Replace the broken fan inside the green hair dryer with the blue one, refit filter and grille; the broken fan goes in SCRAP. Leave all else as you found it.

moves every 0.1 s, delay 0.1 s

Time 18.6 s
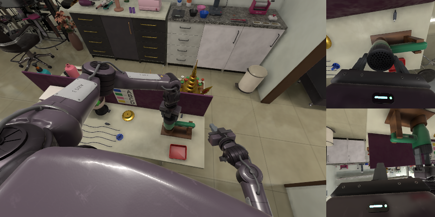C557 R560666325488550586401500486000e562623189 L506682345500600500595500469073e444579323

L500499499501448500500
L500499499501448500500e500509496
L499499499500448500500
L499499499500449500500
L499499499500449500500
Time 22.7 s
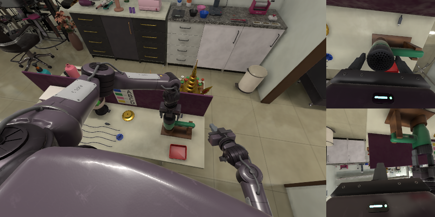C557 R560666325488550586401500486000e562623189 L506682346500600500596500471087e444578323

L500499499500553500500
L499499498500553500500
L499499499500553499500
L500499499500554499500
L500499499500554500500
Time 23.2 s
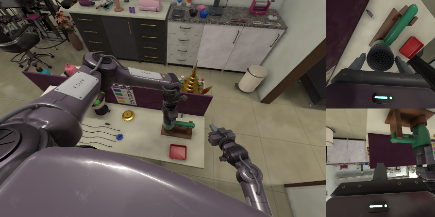C557 R560666325488550586401500486000e562623189 L506682346500600500526500404087e446572326

L500499499500553500500e514484503
L500499499500551500500
L499499499500546500500
L499499499500538500500
L499499499500522500500
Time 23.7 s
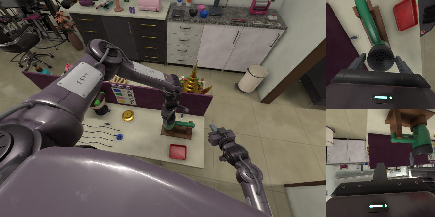C557 R560666325488550586401500486000e562623189 L506682346500600500435500424087e452563327

L499499499500507500500
hold
L500499499500500500460
L499499499500500500460
L499500499500499500460
hold
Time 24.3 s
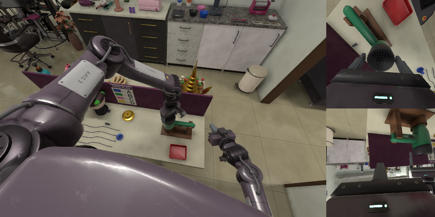C557 R560666325488550586401500486000e562623189 L506682346500600500421500439087e453562327

L500499498500500500460
L500499499500500500490
L500499499500500500490
L500499499500500500490
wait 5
L500499499500485500500
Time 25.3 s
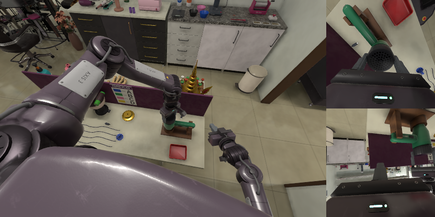C557 R560666325488550586401500486000e562623189 L506682346500600500421500438073e453562327

L500499499500469500500
L499499499500458500500
L499498499500452500500
L499498499500450500500
L499498499501450500500
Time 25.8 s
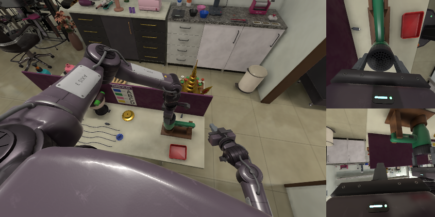C557 R560666325488550586401500486000e562623189 L506682345500600500478500402073e449567326

L500498499501449500500
L500498499500449500500
L500498499500449500500
L499498499500449500500
L499498499500449500500
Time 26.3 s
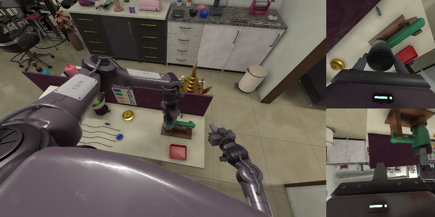C557 R560666325488550586401500486000e562623189 L506682345500600500568500427073e445574325

L500498499500449500500
L500498498500449500500
L500498498500449500500
L500497499500450500500
L500497499500450500500e501507497
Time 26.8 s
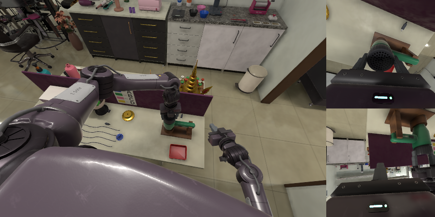C557 R560666325488550586401500486000e562623189 L506681345500600500599500515073e442581322

L500497499500449500500
L500497499500449500500
L500498499500449500500
L500498499500449500500
L500497498500449500500
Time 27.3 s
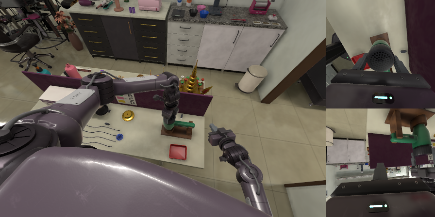C557 R560666325488550586401500486000e562623189 L506681346500600500552500585073e441586320

L499497498500450500500
L500497498500456500500
L500498498500464500500
L499500499500479500500
L499500499500493500500
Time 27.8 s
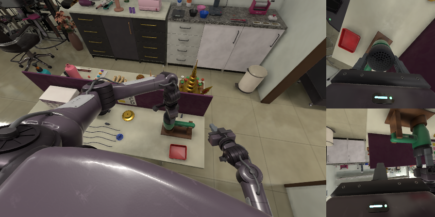C557 R560666325488550586401500486000e562623189 L506681346500600500466500594073e441591317

hold
hold
L500488499e500490506
L497476499e495482510
L485473499e483478510
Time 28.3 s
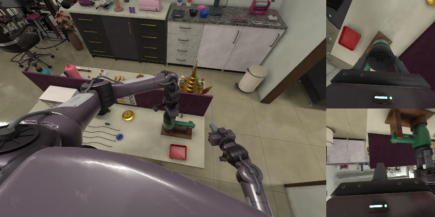C557 R560666325488550586401500486000e562623189 L506677346500600500464500593073e441590318

L471477498e472476508
L458486498e463474505
L450495498e460478499
L448499498e459486492
L449501498e461491488
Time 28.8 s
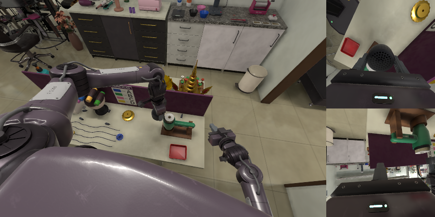C557 R560666325488550586401500486000e562623189 L489669346500600500464500593073e424578321

L451507498
L453513499
L457522498
L463531498
L474539499
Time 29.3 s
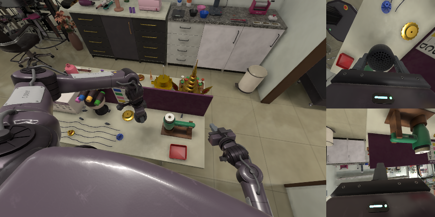C557 R561666325488550586401500486000e563623189 L461677346500600500464500593073e405574313

L483544499
L492548499
L497549499
L500547498
L500544498
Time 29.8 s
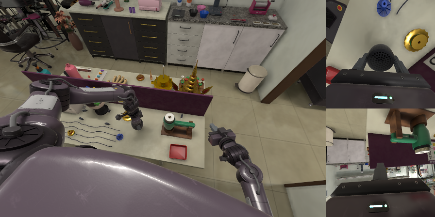C557 R561666325488550586401500486000e563623189 L454703346499600499464501593073e408584311

L500535499
L500525499
L501517499
L500512498500500500517
L500505499
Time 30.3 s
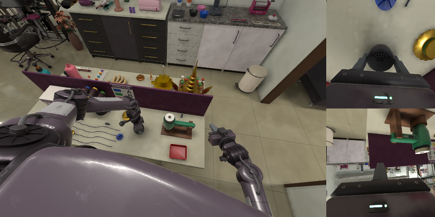C557 R561666325488550586401500486000e563623189 L454720346500600500464500593073e418594309

hold
hold
hold
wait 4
L501499499
hold
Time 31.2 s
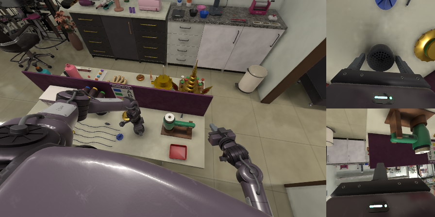C557 R561666325488550586401500486000e563623189 L454721346500600500464500593090e419595309

L501499499
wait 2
L500487499
L500473499
L500460499
L501451498e477473504
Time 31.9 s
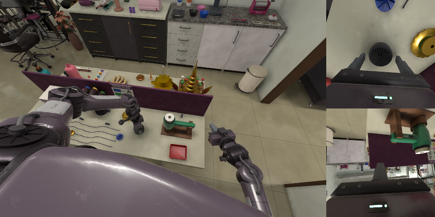C557 R561666325488550586401500486000e563623189 L454715346500600500464500593090e415592310

L502447499
L504447499
L511448499
L520451500
L531458500
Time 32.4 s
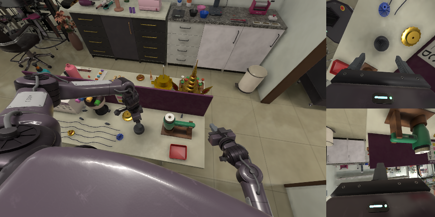C557 R561666325488550586401500486000e563623189 L456687346500600500464500593090e404579310

L540467499500500500482
L548479499
L552488500e540505519
L554495500e546506518
L553498500e548507515
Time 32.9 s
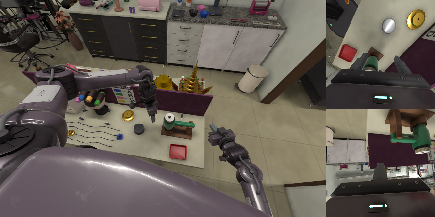C557 R561666325488550586401500486000e563623189 L481672346500600500464500593074e415578317

L551500499e548503513
L547500499e547498511
L534503499e536501505
L519507499e523503501
L507506499
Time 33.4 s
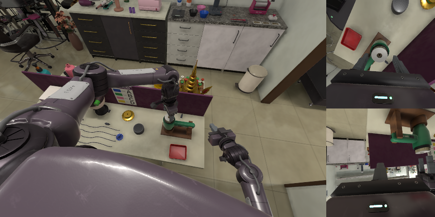C557 R560666325488550586401500486000e562623189 L504673346500600500464500593072e438579323

hold
hold
hold
L500499499
hold
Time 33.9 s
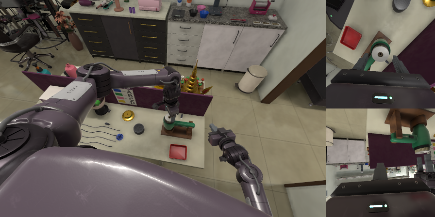C557 R561666325488550586401500486000e562623189 L506674346500600500464500593072e441580323

L500503499
L499511499
L499515498
L499515498
L499510498
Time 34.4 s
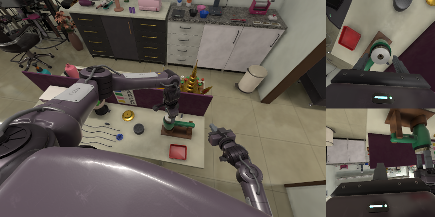C557 R560666325488550586401500486000e562623189 L506679346500600500464500593072e442582322

L499504499
hold
hold
L499499499500500500497
L499500499
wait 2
